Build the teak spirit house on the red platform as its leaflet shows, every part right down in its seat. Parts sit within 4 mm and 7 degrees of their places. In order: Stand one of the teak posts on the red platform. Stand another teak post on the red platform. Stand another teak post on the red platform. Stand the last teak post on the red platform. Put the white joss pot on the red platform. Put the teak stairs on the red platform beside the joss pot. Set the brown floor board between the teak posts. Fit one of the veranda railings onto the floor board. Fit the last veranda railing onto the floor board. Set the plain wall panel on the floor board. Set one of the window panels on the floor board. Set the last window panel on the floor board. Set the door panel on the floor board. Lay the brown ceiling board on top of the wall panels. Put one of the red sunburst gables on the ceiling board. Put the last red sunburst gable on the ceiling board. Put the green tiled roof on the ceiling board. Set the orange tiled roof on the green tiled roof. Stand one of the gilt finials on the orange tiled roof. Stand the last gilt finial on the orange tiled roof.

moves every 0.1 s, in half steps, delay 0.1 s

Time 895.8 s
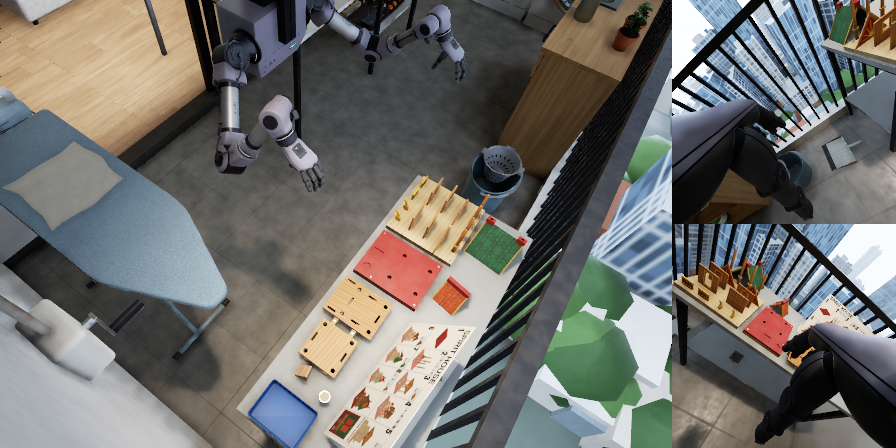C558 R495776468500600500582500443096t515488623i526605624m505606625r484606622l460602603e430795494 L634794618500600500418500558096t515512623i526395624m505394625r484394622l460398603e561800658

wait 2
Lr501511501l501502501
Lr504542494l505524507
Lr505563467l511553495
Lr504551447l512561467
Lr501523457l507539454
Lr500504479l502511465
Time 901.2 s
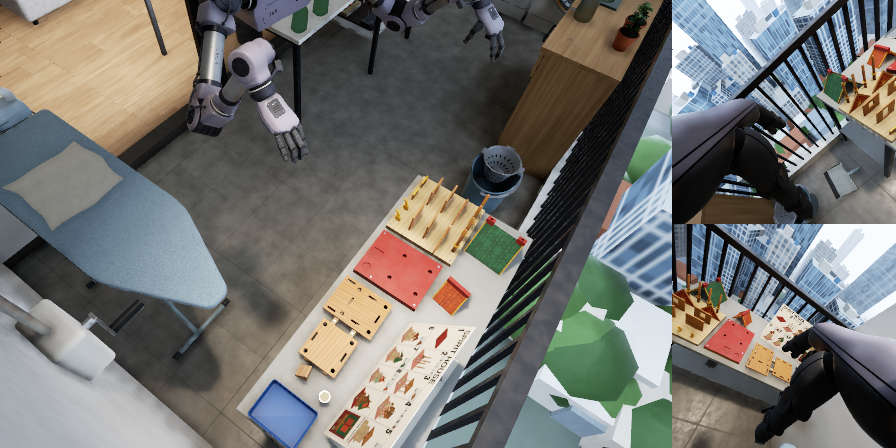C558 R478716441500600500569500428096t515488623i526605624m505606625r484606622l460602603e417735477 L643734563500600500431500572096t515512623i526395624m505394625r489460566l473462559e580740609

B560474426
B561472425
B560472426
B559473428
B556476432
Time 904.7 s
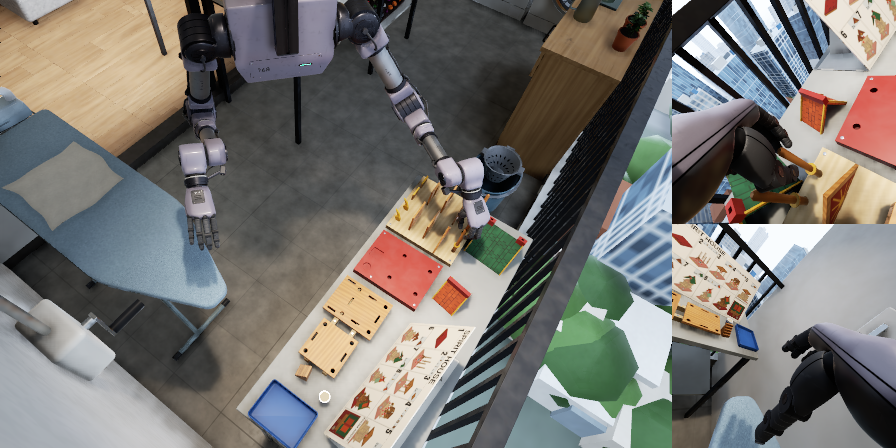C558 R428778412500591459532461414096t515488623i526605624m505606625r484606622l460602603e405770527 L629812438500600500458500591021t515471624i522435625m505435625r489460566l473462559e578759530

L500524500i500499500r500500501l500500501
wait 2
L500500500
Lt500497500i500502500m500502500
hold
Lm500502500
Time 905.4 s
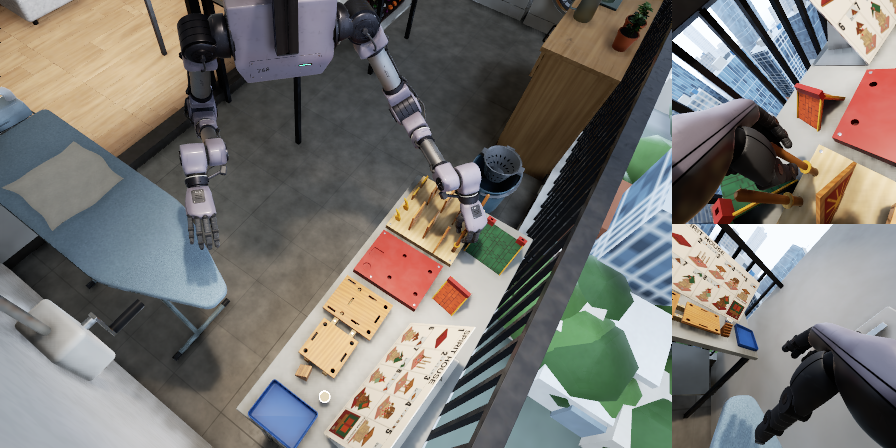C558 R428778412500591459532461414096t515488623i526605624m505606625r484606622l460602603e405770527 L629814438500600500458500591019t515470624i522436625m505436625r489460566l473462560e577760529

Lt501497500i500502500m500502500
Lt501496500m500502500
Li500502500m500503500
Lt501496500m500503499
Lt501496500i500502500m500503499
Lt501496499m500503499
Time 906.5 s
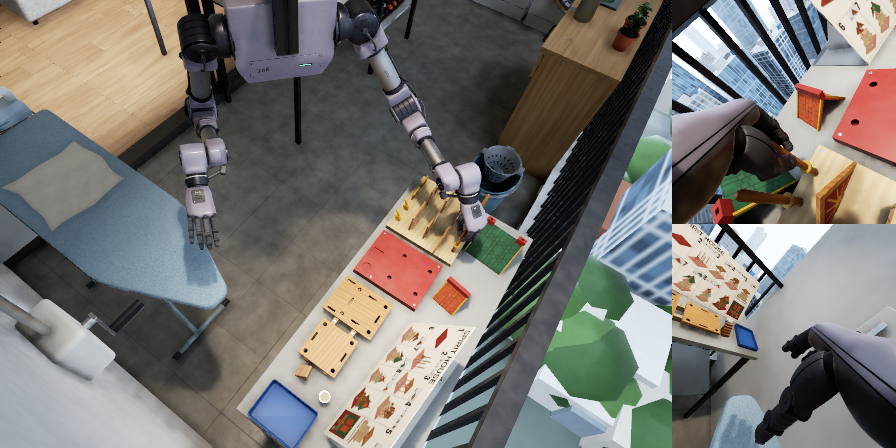C558 R428778412500591459532461414096t515488623i526605624m505606625r484606622l460602603e405770527 L629814438500600500458500591005t518461624i522440626m505442625r489460566l473462560e577760529

hold
hold
L502500502
hold
hold
hold
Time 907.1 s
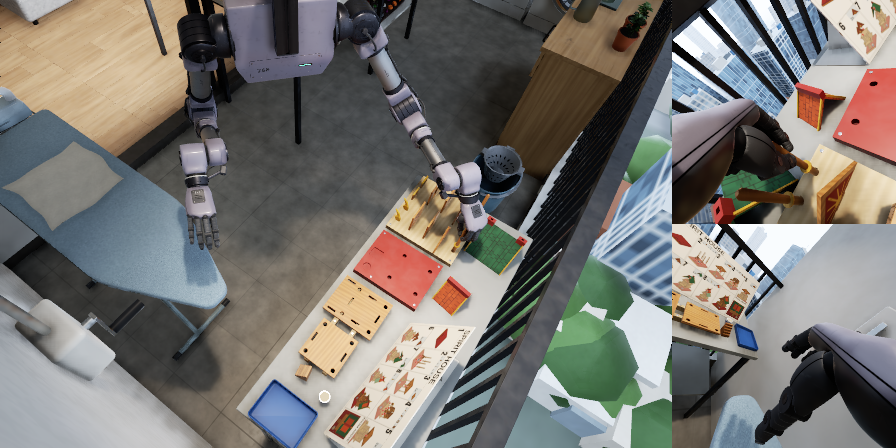C558 R428778412500591459532461414096t515488623i526605624m505606625r484606622l460602603e405770527 L629814438500600500458500591004t518460624i522440626m505442625r489460566l473462560e577760529

L500482500
L498466498
L493468491500502500500
L482480480
L461484459500504502500
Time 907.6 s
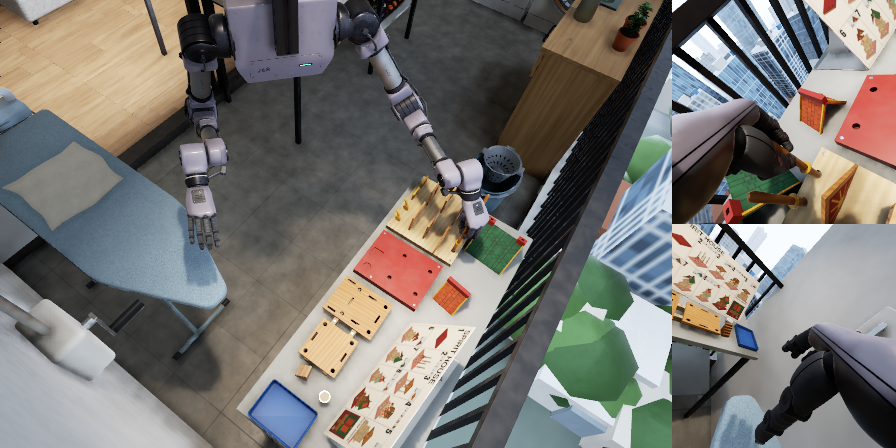C558 R428778412500591459532461414096t515488623i526605624m505606625r484606622l460602603e405770527 L628809437500600500459500591004t518460624i522440626m505442625r489460566l473462560e577760529

L445484441498508502500
L436484432498508500500
L432486428498508500500
L430492426498508500500
L432498426500510500500
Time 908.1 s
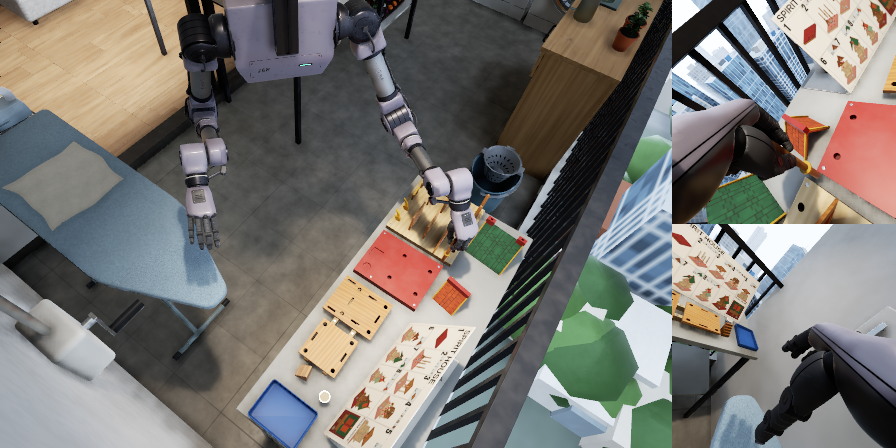C558 R428778412500591459532461414096t515488623i526605624m505606625r484606622l460602603e405770527 L612805420499600499465501594004t518460624i522440626m505442625r489460566l473462560e565763513

L432504426500510500500
L434506424498508500500
L438508430498508500500
L445508437498508500500
L460510452500506500500
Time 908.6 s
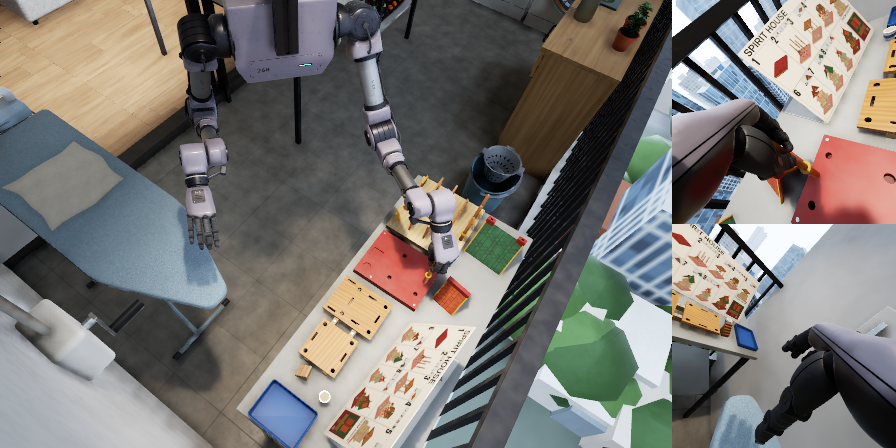C558 R428778412500591459532461414096t515488623i526605624m505606625r484606622l460602603e405770527 L595806401499600498473502596004t518460624i522440626m505442625r489460566l473462560e552760496

L476510472
L491506489
L498502498
hold
hold
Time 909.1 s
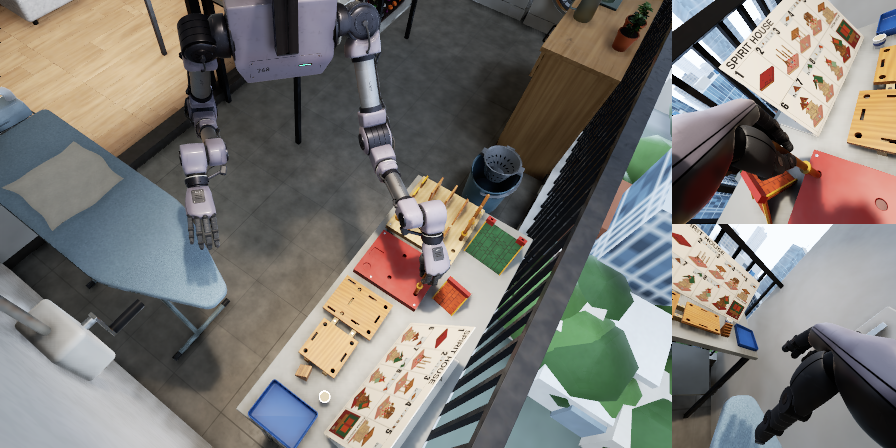C558 R428778412500591459532461414096t515488623i526605624m505606625r484606622l460602603e405770527 L590808395499600498474502597004t518460624i522440626m505442625r489460566l473462560e549759492

L500502500498500500500
L500504500
L500506500498500500500
L500506500
L500506500
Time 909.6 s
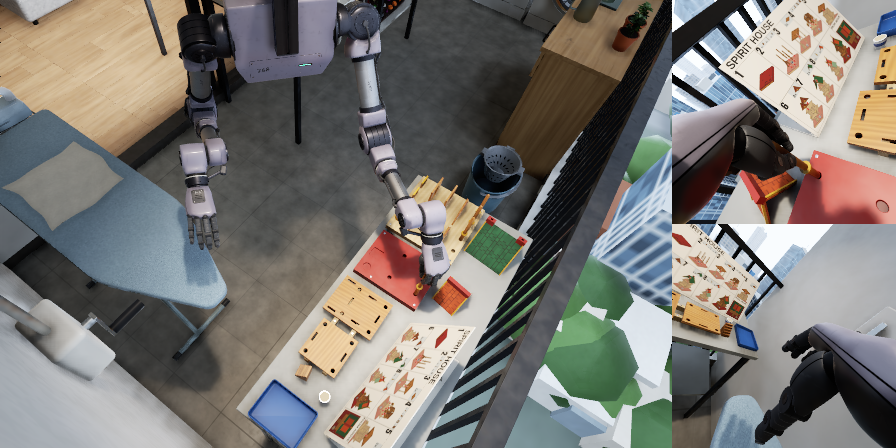C558 R428778412500591459532461414096t515488623i526605624m505606625r484606622l460602603e405770527 L590809395499600497474503597004t518460624i522440626m505442625r489460566l473462560e549759493

L500506500
L500506500
L500506500
L500506500
L500502500
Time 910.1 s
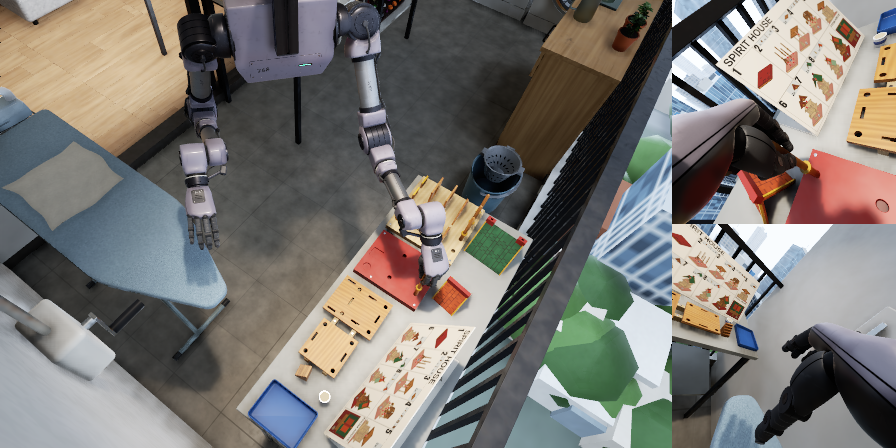C558 R428778412500591459532461414096t515488623i526605624m505606625r484606622l460602603e405770527 L590811395499600497474503597004t518460624i522440626m505442625r489460566l473462560e549759492

hold
hold
L500508500
L500514500
L498516498
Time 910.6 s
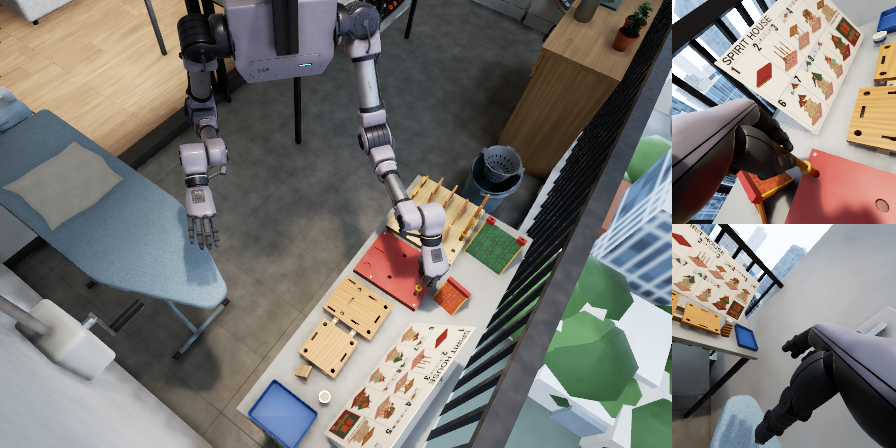C558 R428778412500591459532461414096t515488623i526605624m505606625r484606622l460602603e405770527 L590812395499600497474503597004t518460624i522440626m505442625r489460566l473462560e549759492

L500514498
L500508500
hold
hold
Lt500498499i500502499m500501499
Lt500501500i500501500m500501500
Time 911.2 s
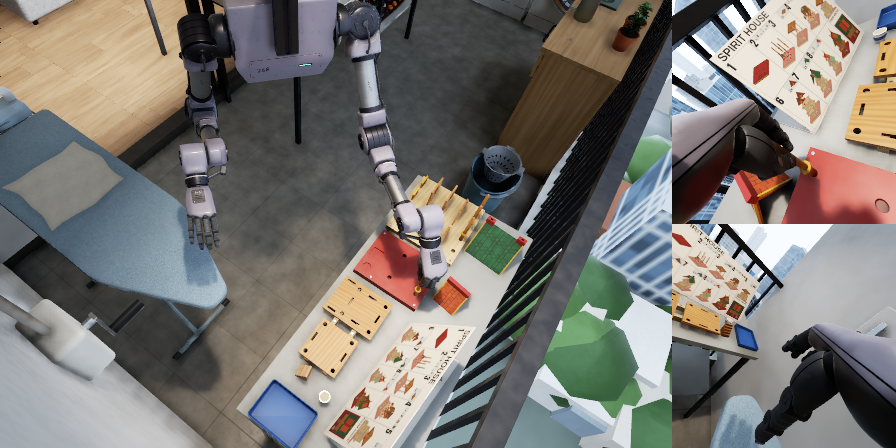C558 R428778412500591459532461414096t515488623i526605624m505606625r484606622l460602603e405770527 L590814395499600497474503597004t518460624i522440626m505442625r489460566l473462560e549759492

Li500499500m500499500
hold
Lt500501500i500498500m500498500
Li500498500m500498500
Lt500505500i501495500m500494500
Lt499510500i501493500m500492500
Lt498509500i500496500m500494500
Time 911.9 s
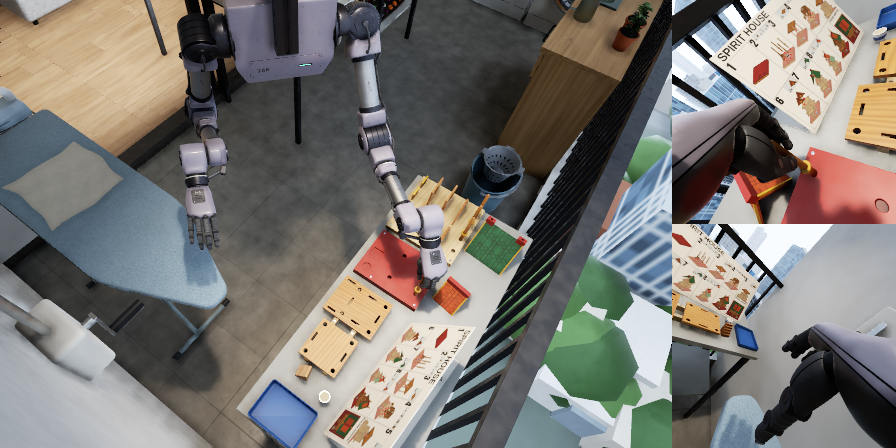C558 R428778412500591459532461414096t515488623i526605624m505606625r484606622l460602603e405770527 L590814395499600497474503597016t517466624i522435626m505435625r489460566l473462560e549759492

Lm500498501
Li500501500m500501501
Lt499501500m500502500
L500486500
L500462500
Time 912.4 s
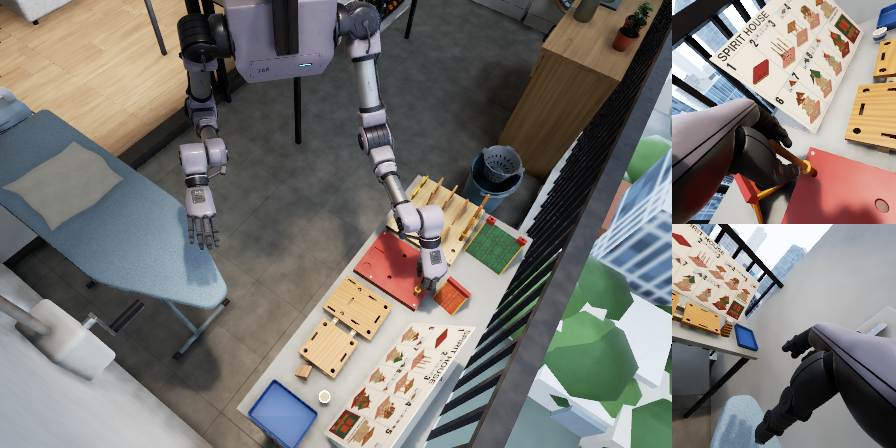C558 R428778412500591459532461414096t515488623i526605624m505606625r484606622l460602603e405770527 L590813395499600497474503597023t515472624i522434626m505434625r489460566l473462560e549759492

L500444500
L500440500
L507450509502500502500
L518464522
L534476543502498500500
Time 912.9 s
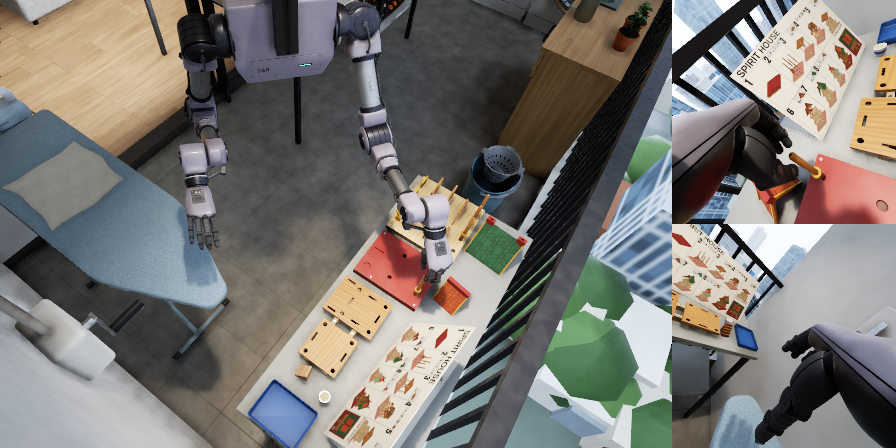C558 R428778412500591459532461414096t515488623i526605624m505606625r484606622l460602603e405770527 L592800397499600497474503597023t515472624i522434626m505434625r489460566l473462560e551760494

L553478565500494500500
L566482578500492500500
L571488582502492500500
L573498585502494500500
L573506585502494500500
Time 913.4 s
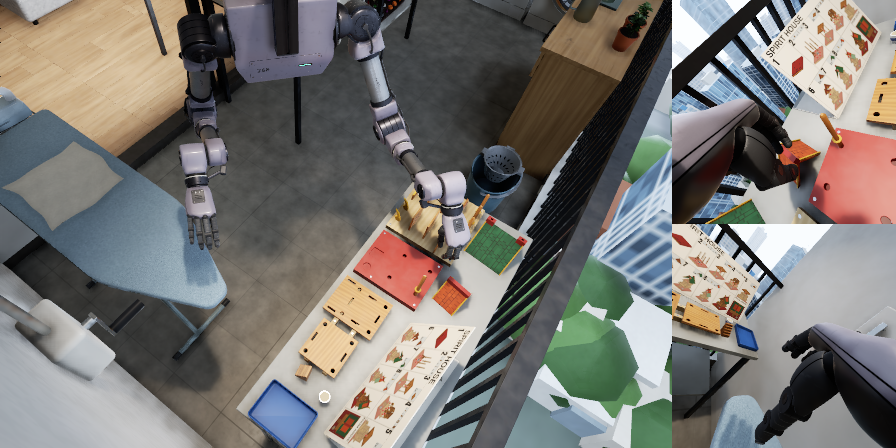C558 R428778412501591459532461414096t515488623i526605624m505606625r484606622l460602603e405770526 L609796417500600498468502595023t515472624i522434626m505434625r489460566l473462560e566762513

L573512583502492500500
L575514583502492500500
L575514583502492500500
L575512585502492500500
L568512578500492500500
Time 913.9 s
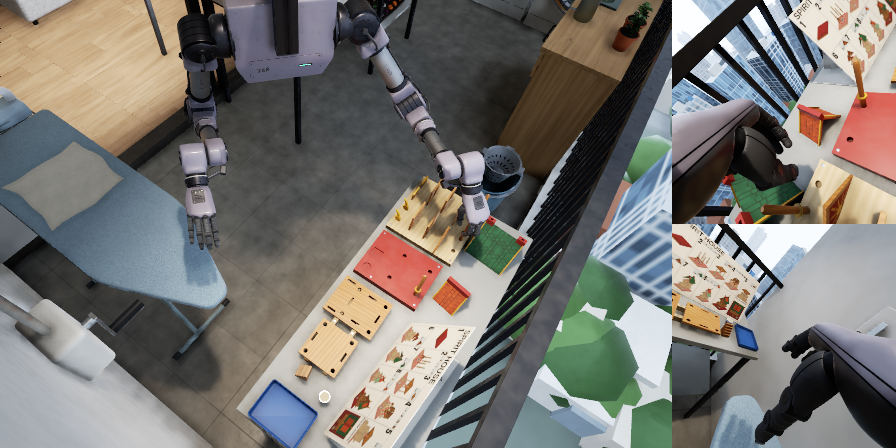C558 R428778412501591459532461414096t515488623i526605624m505606625r484606622l460602603e405770526 L629799440500600500461500592023t515472624i522434626m505434625r489460566l473462560e584755536

L557510565500494500500
L540514546500496500500
L522524524
L505536508
L500544502
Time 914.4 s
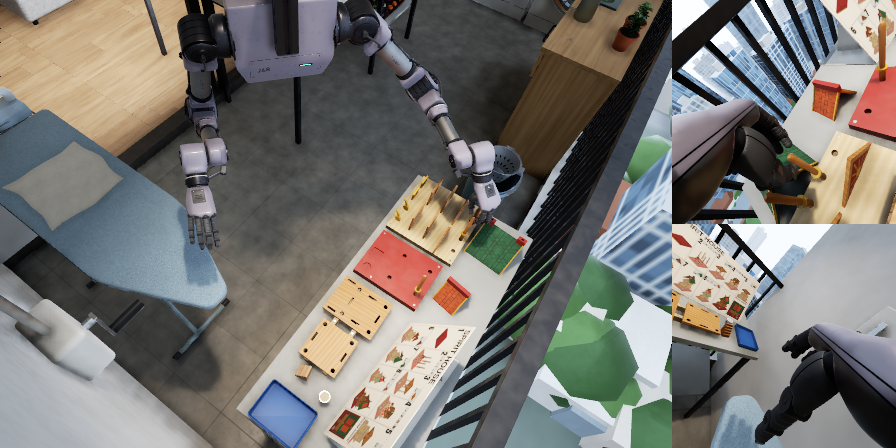C558 R428778412500591459532461414096t515488623i526605624m505606625r484606622l460602603e405770527 L638806450500600499459500591023t515472624i522434626m505434625r489460566l473462560e589750544

L500546500
L500546500
L498534498
L498516500
hold
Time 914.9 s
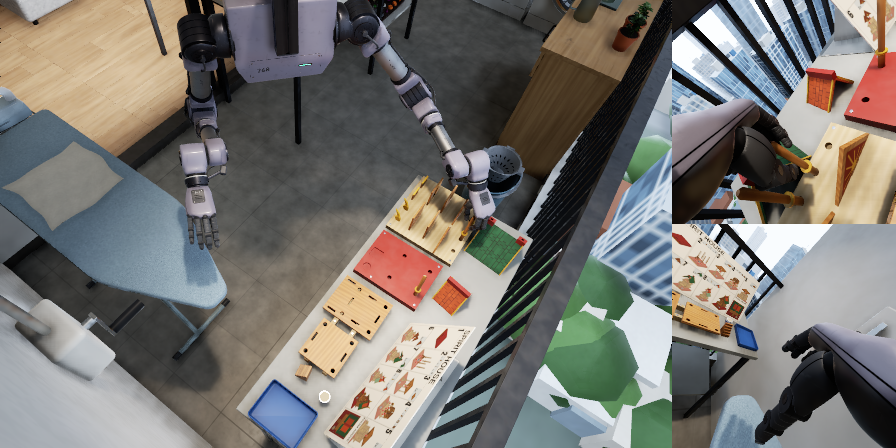C558 R428778412500591459532461414096t515488623i526605624m505606625r484606622l460602603e405770527 L638814450500600499459500591023t515472624i522434626m505434625r489460566l473462560e585754541

hold
hold
Lt500497500i500502500m500502500
hold
hold
Lt501497500i500502500m500502500
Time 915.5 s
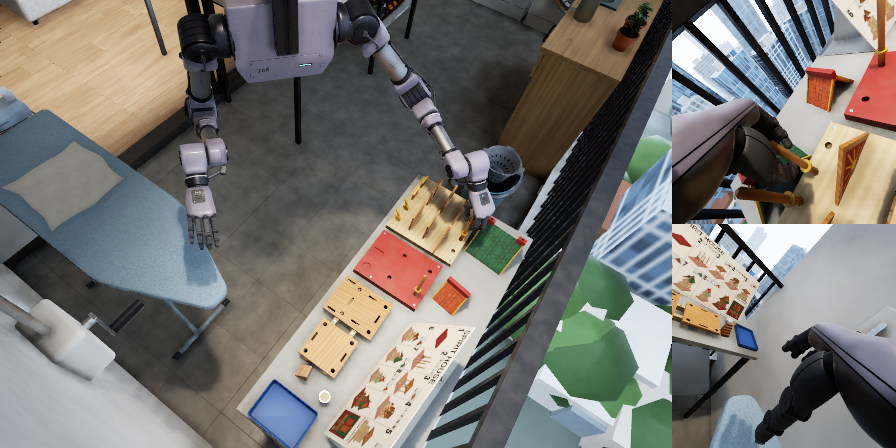C558 R428778412500591459532461414096t515488623i526605624m505606625r484606622l460602603e405770527 L638814451500600499459500591017t516468624i522436626m505437625r489460566l473462560e585754541

Lt501497500
Lt501496500i500502500m500502500
Lt501496500i500502500m500502500
Lt501496500i500502500m500502500
Lt501496500i500502500m500503500
Lt501495499i500503499m500503499
Lt501495499i500503499m500503499
